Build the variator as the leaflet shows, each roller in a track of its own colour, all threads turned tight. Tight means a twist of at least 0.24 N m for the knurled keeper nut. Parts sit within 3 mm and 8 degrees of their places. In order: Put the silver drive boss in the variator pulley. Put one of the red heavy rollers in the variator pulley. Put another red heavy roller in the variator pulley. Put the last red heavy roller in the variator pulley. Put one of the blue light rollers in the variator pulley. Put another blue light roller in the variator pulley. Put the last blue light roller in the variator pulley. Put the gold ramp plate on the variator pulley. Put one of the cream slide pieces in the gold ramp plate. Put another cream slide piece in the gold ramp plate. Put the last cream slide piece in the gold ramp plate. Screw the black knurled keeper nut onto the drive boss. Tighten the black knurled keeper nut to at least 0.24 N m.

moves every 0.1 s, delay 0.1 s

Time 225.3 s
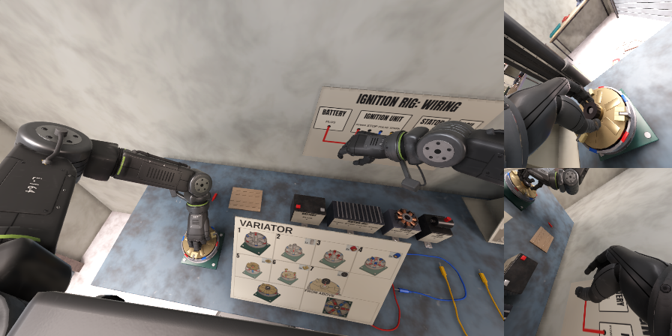C551 R566601339504592538410487542016t513519604i513559606m505536562r491534555l482533550e626543256 L459659305500600500502500600028t513480605i520440606m505439606r492466556l482467550e413565307

Lt500494499i499507499m500505499
L500500500500501500500t501482494i498514496m499512496r500500498l500499498
L500500501500507500500t503471488i497521494m499518493l501500498
L500500502501516500500t503469486i497521493m499518492r500500497
L501499502501527500500t503469486i497522493m500518493l501500498e521497511
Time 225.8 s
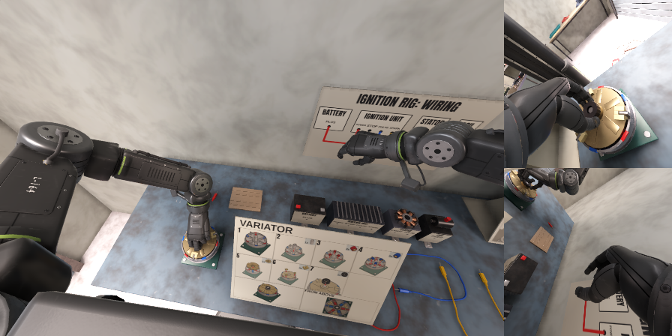C551 R566601339504592538410487542016t513519604i513559606m505536562r491534555l482533550e627543256 L459659305500600499505501600024t514477604i520440606m504441605r492466554l482467548e415565308

L502499501501536500500t502470486r500500498
L501499501500542500500t499470486r499500498l500500498
L501499501500544500500m501517493r499500498l500500498e529496512
L500500501500545500500
L499500501501544500500t496471487i499525492m500514494r500500498l500500498
